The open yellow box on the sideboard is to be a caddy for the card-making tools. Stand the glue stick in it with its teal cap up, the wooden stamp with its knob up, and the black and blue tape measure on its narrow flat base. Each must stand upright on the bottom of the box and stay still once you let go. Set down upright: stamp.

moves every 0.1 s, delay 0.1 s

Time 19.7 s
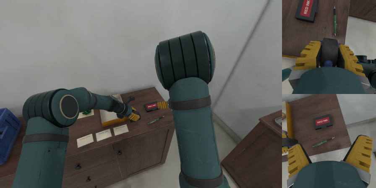C540 R538624382483571569597500524087e518522306 L487643380562574527541500409029e442554305

L465468515500490500500
L458478518500489500500
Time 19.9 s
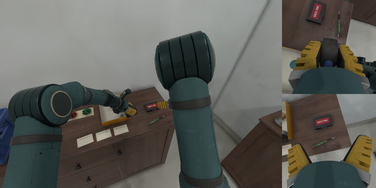C540 R538624382483571569597500524087e518522306 L481634383559574532547500412029e441547302

L453486520500489500500
L451491521500489500500
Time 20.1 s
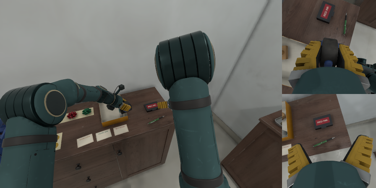C540 R538624382483571569597500524087e518522306 L472630386556574536554500416029e439545300

L452497521500489500500
L453505521500489500500
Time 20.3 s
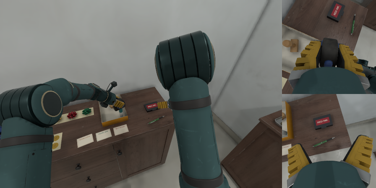C540 R538624382483571569597500524087e518522306 L462629391553574541561500421029e436546300

L461520517500489500500
L470535512501488500500
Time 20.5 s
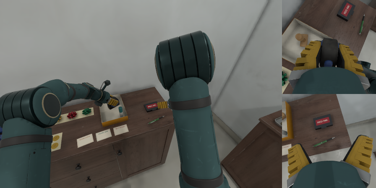C540 R538624382483571569597500524087e518522306 L452631395550574545567499426029e433549301

L485543506501490500500
L494544502500492500500
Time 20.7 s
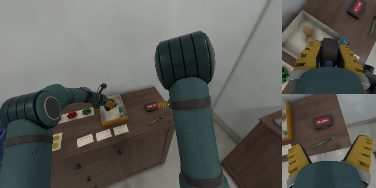C540 R538624382483571569597500524087e518521306 L446639397546574549573499432029e430554303

L499539500500495500500
L500530500
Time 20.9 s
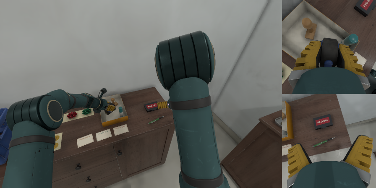C540 R538624382483571569597500524087e518522306 L446648398544574551576499435029e429560305

L500515500
L501505499
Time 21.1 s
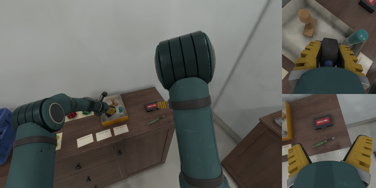C540 R538624382483571569597500524087e518521306 L446654398544574551577499436029e427564307

hold
hold
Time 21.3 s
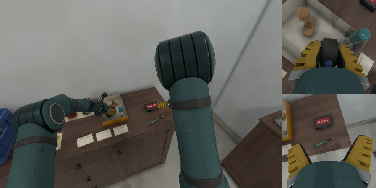C540 R538624382483571569597500524087e518522306 L446655398543574552577500436029e427565307

L500505500
L500509500
